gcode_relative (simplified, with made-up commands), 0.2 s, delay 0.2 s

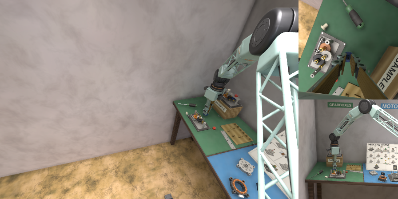R 917 212 885, 1 0 -100, 90 -44 1, 16. Camera 52 255 1598, 66 41 -63, 53 -85 0

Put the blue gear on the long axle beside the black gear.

G91 G1 X-37.8 Y-0.5 Z22.9 A0.0 B0.0 C-0.3 S8.9
